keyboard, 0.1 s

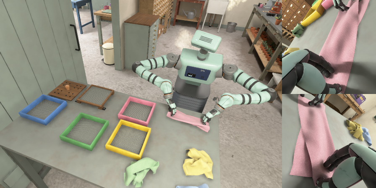R 256 845 837, 1 100 -2, 39 -2 -92, 24, tips 13 22 104, 18 57 105, 4 59 105. L 488 845 756, -2 100 -1, 87 2 49, 24, tips 13 -22 104, 18 -57 105, 3 -58 105. Base. Camera 858, 3 63 77, 100 -4 0

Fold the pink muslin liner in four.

R> x19 L> x22
